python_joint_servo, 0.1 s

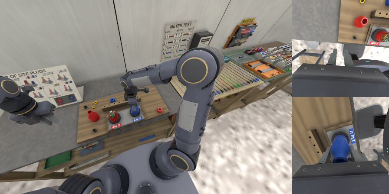R joints -30 28 -6 105 -19 57 138, 408 -71 135, 0 0 -100, -98 18 0, 55. L joints -28 0 -32 102 -21 77 1, 368 318 249, 1 0 -100, 1 -100 0, 21. Torso joints 530. Base. Camera 43 -25 678, 58 -21 -78, -34 -94 0
right.servo_j([-0.532, 0.490, -0.096, 1.840, -0.331, 0.989, 2.407])
right.gripper.move(0.055)
left.servo_j([-0.490, -0.003, -0.562, 1.772, -0.360, 1.352, 0.012])
left.gripper.move(0.021)
torso.move(0.530)
base.move(0.000, 0.000, 0.000)

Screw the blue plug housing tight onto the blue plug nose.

right.servo_j([-0.529, 0.491, -0.098, 1.840, -0.322, 0.989, 2.417])
right.gripper.move(0.044)
base.move(0.000, 0.000, -0.001)
